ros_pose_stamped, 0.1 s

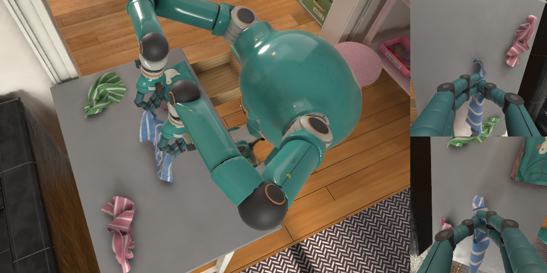R 476 -60 919, 20 1 -98, -93 -30 -20, 0, tips 0 -5 145, 12 4 147, -12 2 146. L 448 108 917, 19 2 -98, 97 14 19, 0, tips 0 6 145, 12 -5 147, -12 -5 146. Base. Camera 516 537 1740, -18 -46 -87, -94 33 2
right_pose: {position: {x: 0.4759, y: -0.0596, z: 0.9192}, orientation: {x: -0.803, y: 0.587, z: -0.077, w: 0.065}}
right_gripper: {position: 0.0000}
right_thumb: {thumb_x: 0.0000, thumb_y: -0.0050, thumb_z: 0.1450}
right_index: {index_x: 0.0115, index_y: 0.0040, index_z: 0.1473}
right_middle: {middle_x: -0.0115, middle_y: 0.0024, middle_z: 0.1463}
left_pose: {position: {x: 0.4476, y: 0.1079, z: 0.9168}, orientation: {x: 0.653, y: 0.751, z: 0.071, w: 0.067}}
left_gripper: {position: 0.0000}
left_thumb: {thumb_x: 0.0000, thumb_y: 0.0060, thumb_z: 0.1446}
left_index: {index_x: 0.0115, index_y: -0.0050, index_z: 0.1469}
left_middle: {middle_x: -0.0115, middle_y: -0.0050, middle_z: 0.1464}
base: {forward: 0.0000, left: 0.0000, turn_left: 0.000}

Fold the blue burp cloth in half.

right_pose: {position: {x: 0.4377, y: -0.0474, z: 0.9302}, orientation: {x: -0.768, y: 0.633, z: -0.070, w: 0.070}}
right_thumb: {thumb_x: 0.0000, thumb_y: 0.0197, thumb_z: 0.1293}
right_index: {index_x: 0.0115, index_y: -0.0177, index_z: 0.1348}
right_middle: {middle_x: -0.0115, middle_y: -0.0164, middle_z: 0.1353}
left_pose: {position: {x: 0.4157, y: 0.1227, z: 0.9278}, orientation: {x: 0.663, y: 0.742, z: 0.074, w: 0.065}}
left_gripper: {position: 0.0004}
left_thumb: {thumb_x: 0.0000, thumb_y: -0.0173, thumb_z: 0.1307}
left_index: {index_x: 0.0115, index_y: 0.0153, index_z: 0.1363}
left_middle: {middle_x: -0.0115, middle_y: 0.0144, middle_z: 0.1360}
base: {forward: -0.0001, left: 0.0000, turn_left: 0.000}
